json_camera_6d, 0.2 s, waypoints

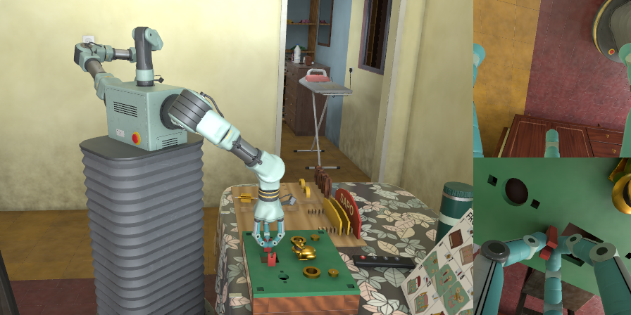R 93 255 1266, 1 94 35, 6 35 -94, 5, tips 0 -15 147, 7 5 144, -7 6 144. L -471 -278 2157, -1 95 30, 73 22 -65, 142, tips 0 82 147, 71 -41 147, -71 -41 147. Base. Camera 737, 1 -95 -30
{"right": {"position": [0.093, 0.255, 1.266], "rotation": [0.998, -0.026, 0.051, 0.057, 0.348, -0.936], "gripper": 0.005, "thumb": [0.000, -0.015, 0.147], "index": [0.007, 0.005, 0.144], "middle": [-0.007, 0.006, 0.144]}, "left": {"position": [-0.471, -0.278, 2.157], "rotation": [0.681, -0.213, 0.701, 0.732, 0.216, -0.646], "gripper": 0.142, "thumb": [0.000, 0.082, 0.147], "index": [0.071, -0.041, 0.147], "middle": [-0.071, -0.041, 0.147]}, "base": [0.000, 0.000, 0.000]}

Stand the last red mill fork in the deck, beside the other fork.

{"right": {"position": [0.093, 0.255, 1.266], "rotation": [0.998, -0.026, 0.051, 0.057, 0.348, -0.936], "gripper": 0.000, "thumb": [0.000, -0.004, 0.141], "index": [0.005, 0.000, 0.142], "middle": [-0.004, 0.001, 0.141]}, "left": {"position": [-0.471, -0.278, 2.157], "rotation": [0.681, -0.213, 0.701, 0.732, 0.216, -0.646], "gripper": 0.142, "thumb": [0.000, 0.082, 0.147], "index": [0.071, -0.041, 0.147], "middle": [-0.071, -0.041, 0.147]}, "base": [0.000, 0.000, 0.000]}
